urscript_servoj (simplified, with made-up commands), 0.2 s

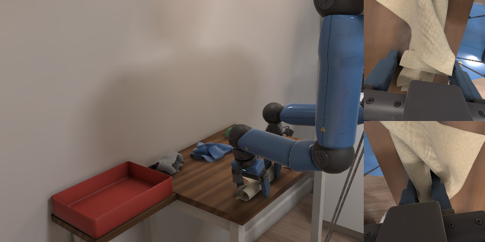R joints -26 2 87 0 -89 -68, 409 -50 17, 0 1 -100, 100 8 0, 26. L joints -9 -7 95 19 -83 -76, 393 89 21, 3 -34 -94, -99 -11 0, 86. Torso joints 738. Base. Camera -336 1121 702, 67 -66 -33, -71 -70 -5
right: servoj([-0.4615, 0.0387, 1.5212, 0.0050, -1.5580, -1.1936])
right: rq_move(185)
left: servoj([-0.1655, -0.1214, 1.6615, 0.3375, -1.4520, -1.3234])
left: rq_move(21)
set_torso([0.738])
set_base([0.000, 0.000, 0.0000])

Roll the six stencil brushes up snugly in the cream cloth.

right: servoj([-0.4612, 0.0398, 1.5169, 0.0046, -1.5562, -1.1933])
right: rq_move(190)
left: servoj([-0.1662, -0.1208, 1.6586, 0.3368, -1.4487, -1.3235])
